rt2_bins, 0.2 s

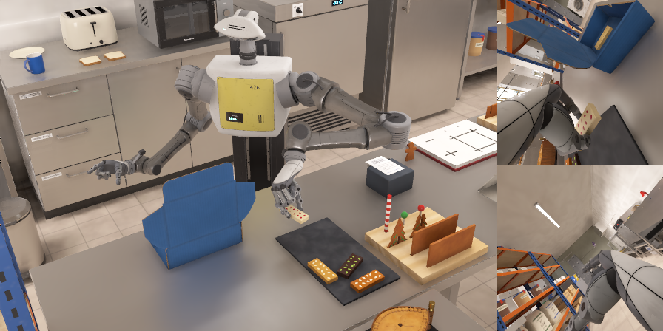R 259 -574 764, 99 14 3, 12 -93 34, 74, tips 9 -10 133, 17 112 134, 7 48 80, -11 44 71. L 637 258 946, 32 39 -86, -80 59 -3, 18, tips 15 -26 134, 17 -73 135, 7 -49 68, -11 -46 60. Base. Camera 1983 459 1897, -84 -21 -50, -22 98 -4

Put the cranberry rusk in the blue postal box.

0 128 128 128 128 128 128 73 128 128 128 128 128 128 128 128 128 128 128 128 101 103 134 119 135 149 248 128 128 128 128 128 128 128 128 128 128 128 128 128 128 128
